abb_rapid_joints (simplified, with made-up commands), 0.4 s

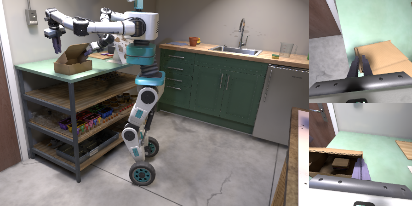R joints 101 -5 -116 112 -125 107 145, 462 -35 966, 77 -34 -54, -42 -91 -3, 2. L joints 88 31 -76 70 -85 86 12, 594 140 1008, 10 -31 -94, -46 -86 24, 14. Torso joints 374. Base. Camera -194 1707 1307, 6 -93 -37, -99 -9 5
T_ROB_R: MoveAbsJ [101.4,-5.2,-115.9,112.0,-124.9,106.7,144.7], v10, fine, tool0;
T_ROB_R: g_MoveTo 1.9;
T_ROB_L: MoveAbsJ [88.0,31.4,-75.9,70.3,-85.5,85.6,12.4], v10, fine, tool0;
T_ROB_L: g_MoveTo 14.3;
Set_torso [373.8];
Set_base [0.0,0.0,0.0];

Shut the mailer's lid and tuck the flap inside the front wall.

T_ROB_R: MoveAbsJ [101.3,-4.7,-115.5,111.9,-124.4,105.8,144.0], v10, fine, tool0;
T_ROB_R: g_MoveTo 0.0;
T_ROB_L: MoveAbsJ [88.3,15.0,-78.0,56.1,-84.1,88.6,16.1], v300, fine, tool0;
T_ROB_L: g_MoveTo 0.0;
Set_base [0.1,0.0,0.0];
